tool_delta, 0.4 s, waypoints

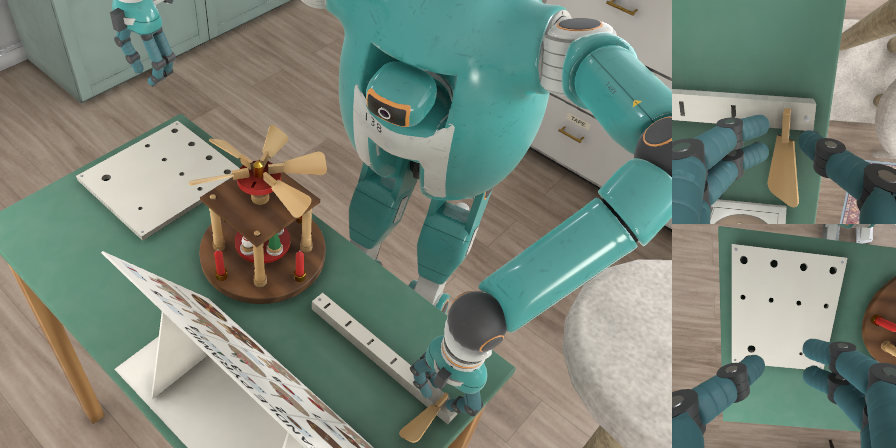R -301 733 998, 0 100 -1, 82 0 -57, 28, tips 0 -23 145, 12 22 146, -12 22 146. L 200 927 485, -1 100 10, 72 8 -69, 22, tips 0 20 146, 12 -19 147, -12 -19 146. Base. Camera 976, 3 75 66, 100 -4 0

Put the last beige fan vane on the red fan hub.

R500500500500500500501t500500500i500500500m500500500 L500500503500500500491t500495500i500505500m500505500 B500500500
